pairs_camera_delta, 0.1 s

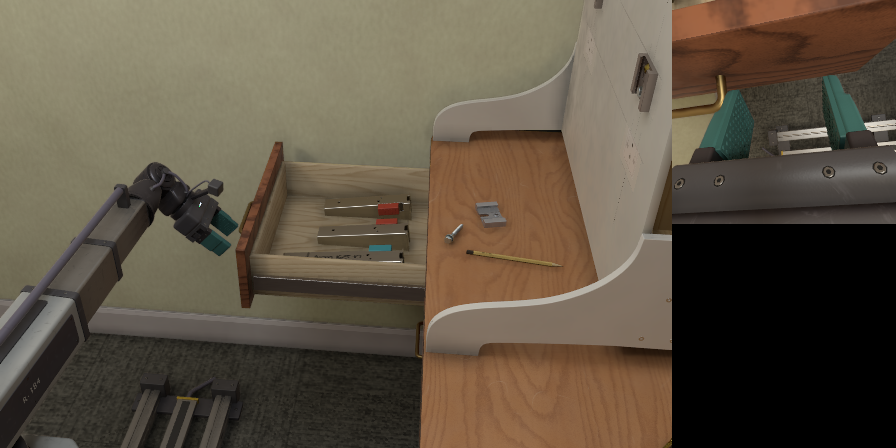R -232 27 1627, 73 60 32, -11 58 -81, 60. Camera 1051, -1 -82 -58

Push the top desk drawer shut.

position x=+0 y=+2 z=+1 rotation rx=+0.0 ry=+0.1 rz=-0.1
